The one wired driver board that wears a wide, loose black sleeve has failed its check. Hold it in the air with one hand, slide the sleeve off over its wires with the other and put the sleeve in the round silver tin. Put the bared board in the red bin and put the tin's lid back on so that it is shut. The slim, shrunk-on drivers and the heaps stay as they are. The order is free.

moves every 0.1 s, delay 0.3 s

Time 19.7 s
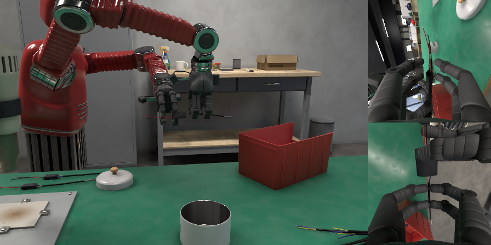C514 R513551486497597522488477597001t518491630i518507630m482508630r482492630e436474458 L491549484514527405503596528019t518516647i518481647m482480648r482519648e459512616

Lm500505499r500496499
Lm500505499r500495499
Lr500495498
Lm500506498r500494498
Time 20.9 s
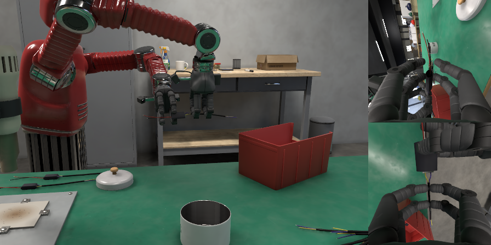C514 R515551487497597522488477597001t518491630i518507630m482508630r482492630e437475459 L490549484514527405503596528017t518516647i518483647m482486648r482514647e459512616

R513497502e513503509 L485500498
R514497502e514503510 L483500498
R515497502i500498499e514504511 L483500498
R515497502e515505511 L484499498
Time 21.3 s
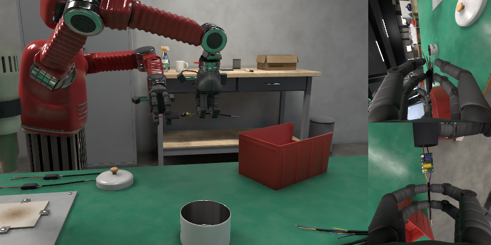C514 R520550487497597522488477597001t518491630i518507630m482508630r482492630e442476462 L485549483514527405503596528017t518516647i518483647m482486648r482514647e459511617

R516497502 L483500498
R516497502 L482499498
R514497502 L483500498
R513490500499500499500 L486500498501501497500
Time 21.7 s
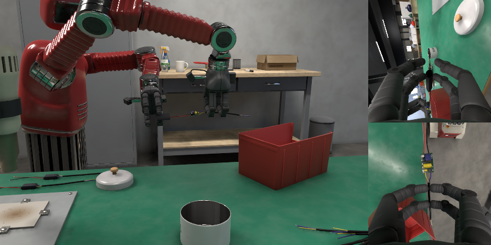C514 R526550488497597522488477597001t518491630i518508630m482508630r482492630e447477466 L478550482514527405503596528017t518516647i518483647m482486648r482514647e459512617

R513483497498500498500 L489500498501502494500
R516481495496500495500e506502506 L495500499501503491500
R521483493494499491500e505502504 L500501501501503488500
R527485491492499488500e505501506 L504502501502504485500
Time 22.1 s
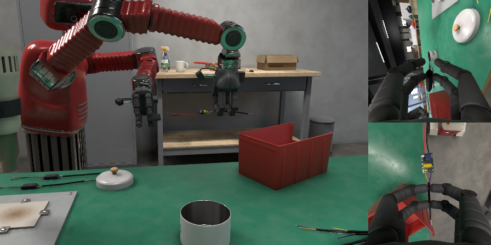C514 R533548488497598522488478597001t518491630i518508630m482508630r482492630e453479472 L472550482514528405504596529017t518516647i518483647m482486648r482514647e459512617

R529487492490500487500e505502506 L504501501502505483500
R530488492489500486500e505501506 L505501501502505482500
R530489491489499485500e504500505 L505501501502504482500
R530489492489499485500e504501505 L505501502502504482500
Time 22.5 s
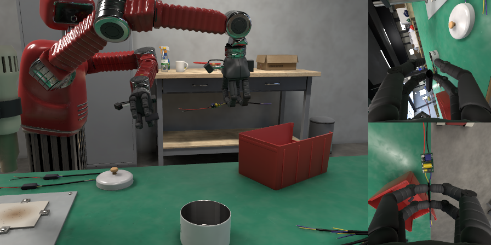C514 R542542485508599514485487598001t518491630i518508630m482508630r482492630e455480475 L471551482514527405522593530017t518516647i518483647m482486648r482514647e459512617

R530488492490500485500e506501506 L505501502502504482500
R531488491489500485500e505501507 L505502501502505482500
R530489491489499485500e506504505 L505501501502505483500
R530489491489499485500e506504506 L505501501502505482500
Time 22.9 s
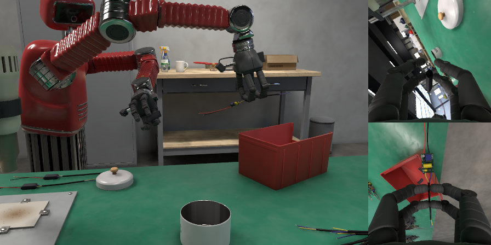C514 R556537481528596499483506598001t518491630i518508630m482508630r482492630e458480477 L474552482515526405548583530017t518516647i518483647m482486648r482514647e459513617

R530489491490499486500e507504509 L505501501502504482500
R529489492490499486500i500497499r500504497e508504510 L505501501501504482500
R526491493490500487500e507504510 L505501502501504483500
R523492493492500488500e507507506 L505501502502505483500
